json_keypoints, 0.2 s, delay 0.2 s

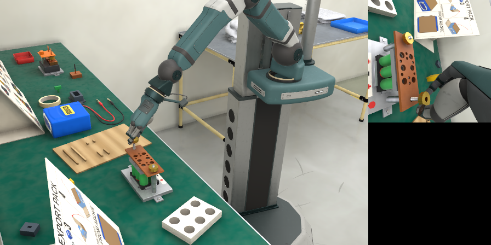R 258 -644 129, -28 -29 -91, 72 -69 0, 13, tips 15 27 124, 15 65 126, 7 44 66. Base. Camera 1331 -845 776, -83 28 -48, 32 95 1
{"arm": {"points": [291.5, -608.5, 238.7, 245.8, -632.4, 129.1, 269.3, -655.0, 129.1], "thumb": [15.1, 27.0, 124.3], "index": [15.0, 65.4, 125.6], "middle": [6.7, 43.8, 66.0]}, "base": [0.0, 0.0, 0.000]}

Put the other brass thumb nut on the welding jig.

{"arm": {"points": [291.4, -612.8, 231.1, 252.0, -637.5, 120.1, 266.0, -651.8, 120.1], "thumb": [15.5, 35.5, 122.2], "index": [17.0, 55.5, 123.3], "middle": [6.7, 44.6, 64.3]}}
